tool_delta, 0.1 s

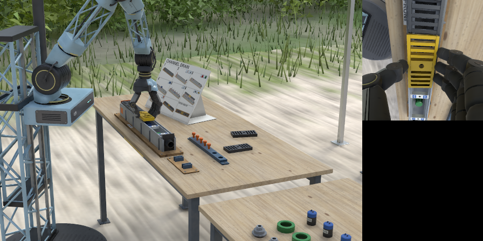R -176 821 2771, -1 100 0, 92 1 40, 51, tips 0 -40 175, 30 34 178, 0 34 178, -30 34 178. Base. Camera 925, 0 30 96, 100 0 0

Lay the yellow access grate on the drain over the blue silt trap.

R501501502500500500485t500515497i500492499m500493498r500492499 B500500500
